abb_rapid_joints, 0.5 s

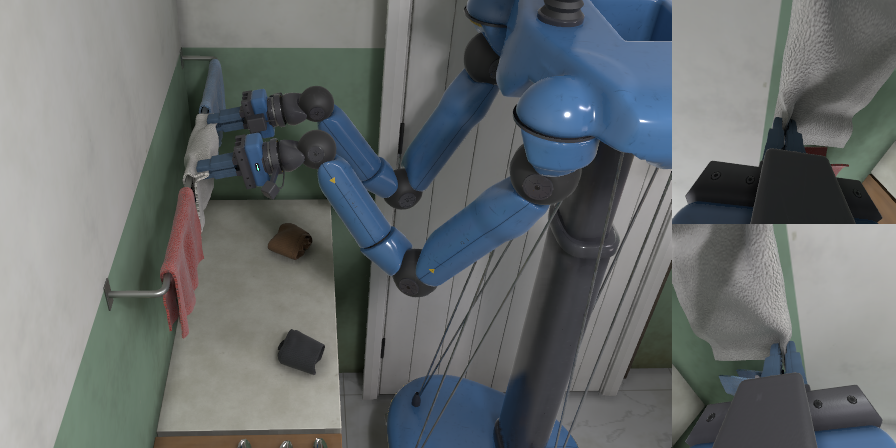R joints -9 22 124 -10 -69 -85, 670 -159 1238, 98 -1 -20, 20 0 98, 9. L joints -28 27 115 -29 -68 -72, 672 18 1236, 98 -1 -20, -20 0 -98, 7. Torso joints 698. Base. Camera 475 1187 2014, -4 -79 -62, -100 4 2
T_ROB_R: MoveAbsJ [-8.9,22.0,124.4,-9.8,-68.6,-84.7], vmax, fine, tool0;
T_ROB_R: g_MoveTo 9.5;
T_ROB_L: MoveAbsJ [-27.6,26.9,114.9,-28.8,-67.8,-72.0], vmax, fine, tool0;
T_ROB_L: g_MoveTo 7.0;
Set_torso [698.3];
Set_base [0.0,0.0,0.0];

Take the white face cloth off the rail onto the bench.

T_ROB_R: MoveAbsJ [-9.1,21.3,126.3,-9.9,-69.8,-84.8], vmax, fine, tool0;
T_ROB_R: g_MoveTo 8.7;
T_ROB_L: MoveAbsJ [-28.2,26.3,116.7,-29.2,-69.1,-72.3], vmax, fine, tool0;
T_ROB_L: g_MoveTo 7.9;
